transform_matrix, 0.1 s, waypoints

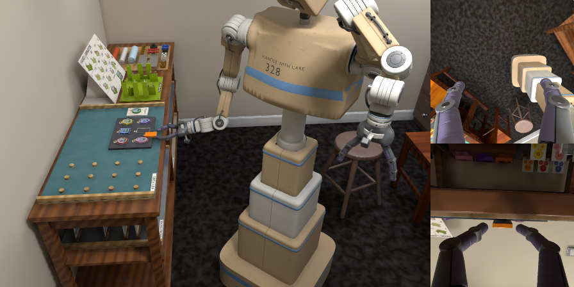R 207 -597 31, 63 -76 -17, 77 64 0, 48, tips 0 -33 146, 0 32 147. L 359 388 385, 0 0 -100, 0 -100 0, 126, tips 0 75 146, 0 -74 147. Base. Camera 1285 558 1070, -65 -49 -58, -59 80 -1
right matrix: -0.107 0.770 0.629 0.207 0.130 0.638 -0.759 -0.597 -0.986 0.001 -0.168 0.031; gripper: 0.048; thumb: 0.000 -0.033 0.146; index: 0.000 0.032 0.147
left matrix: 1.000 -0.001 -0.002 0.359 -0.001 -1.000 0.001 0.388 -0.002 -0.001 -1.000 0.385; gripper: 0.126; thumb: 0.000 0.075 0.146; index: 0.000 -0.074 0.147
base: 0.000 0.000 0.000

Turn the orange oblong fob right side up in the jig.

right matrix: -0.112 0.772 0.625 0.215 0.141 0.635 -0.759 -0.604 -0.984 0.003 -0.180 0.027; thumb: 0.000 -0.032 0.146
left matrix: 1.000 -0.001 -0.001 0.358 -0.001 -1.000 0.001 0.387 -0.001 -0.001 -1.000 0.385
base: 0.000 0.000 -0.001
